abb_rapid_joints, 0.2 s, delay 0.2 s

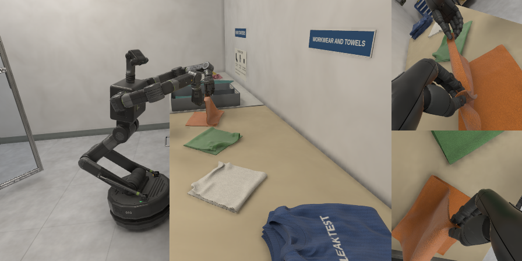R joints 119 29 -95 83 115 -78 151, 570 -27 972, 11 84 -53, -7 -53 -85, 0, tips 13 36 125, 21 50 126, 3 49 127, -13 47 122, -28 49 110. L joints 115 44 -92 73 134 -74 -57, 579 180 970, 2 -13 -99, -11 99 -13, 1, tips 17 -38 124, 22 -55 127, 4 -53 126, -13 -47 122, -27 -49 109. Torso joints 166. Base. Camera 802 -1726 1458, -16 91 -37, 99 15 -6
T_ROB_R: MoveAbsJ [119.4,29.0,-94.5,82.8,115.2,-78.2,151.0], vmax, fine, tool0;
T_ROB_R: g_MoveTo 0.0;
T_ROB_R: Set_thumb [12.8,35.9,125.5];
T_ROB_R: Set_index [21.4,50.3,125.6];
T_ROB_R: Set_middle [3.1,49.2,126.5];
T_ROB_R: Set_ring [-12.8,46.7,121.8];
T_ROB_R: Set_little [-27.8,48.7,109.6];
T_ROB_L: MoveAbsJ [115.0,44.0,-92.2,72.7,133.9,-74.0,-56.7], vmax, fine, tool0;
T_ROB_L: g_MoveTo 0.9;
T_ROB_L: Set_thumb [17.3,-38.1,124.0];
T_ROB_L: Set_index [22.2,-54.8,126.6];
T_ROB_L: Set_middle [4.1,-53.2,126.3];
T_ROB_L: Set_ring [-12.9,-47.0,121.9];
T_ROB_L: Set_little [-27.3,-49.4,109.2];
Set_torso [165.7];
Set_base [0.0,0.0,0.0];

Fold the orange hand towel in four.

T_ROB_R: MoveAbsJ [118.8,31.9,-97.9,93.0,113.3,-73.8,154.0], vmax, fine, tool0;
T_ROB_R: Set_thumb [16.7,59.6,116.7];
T_ROB_R: Set_index [19.6,39.6,121.0];
T_ROB_R: Set_middle [4.7,41.9,123.1];
T_ROB_R: Set_ring [-12.7,47.3,121.5];
T_ROB_L: MoveAbsJ [113.8,49.0,-95.0,83.2,131.9,-70.2,-56.8], vmax, fine, tool0;
T_ROB_L: g_MoveTo 0.0;
T_ROB_L: Set_thumb [17.3,-58.5,115.8];
T_ROB_L: Set_index [19.9,-38.5,119.9];
T_ROB_L: Set_middle [4.3,-45.5,122.2];
T_ROB_L: Set_ring [-12.8,-46.9,121.8];
T_ROB_L: Set_little [-27.3,-49.4,109.3];
Set_base [0.1,-0.1,0.0];
